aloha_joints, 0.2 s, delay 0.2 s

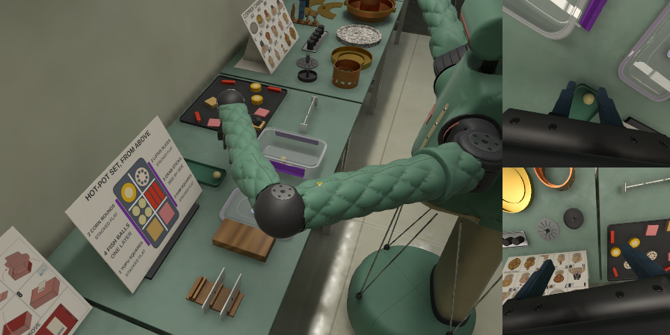R joints 143 73 -126 106 -73 101 -150, 653 -542 1157, 0 0 -100, 0 100 0, 110. L joints 96 41 -98 105 -87 85 -103, 760 132 911, 0 0 -100, -21 98 0, 36. Torso joints 581. Base. Camera 408 1195 1863, 19 -72 -67, -97 -26 0
[1.670, 0.710, -1.707, 1.841, -1.520, 1.477, -1.801, 0.33, 2.494, 1.273, -2.199, 1.845, -1.268, 1.757, -2.623, 1.00, 0.581, 0.000, 0.000, 0.000]

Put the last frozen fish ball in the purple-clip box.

[1.648, 0.713, -1.702, 1.755, -1.537, 1.476, -2.184, 0.33, 2.495, 1.273, -2.199, 1.845, -1.268, 1.757, -2.624, 1.00, 0.581, 0.000, 0.000, 0.000]
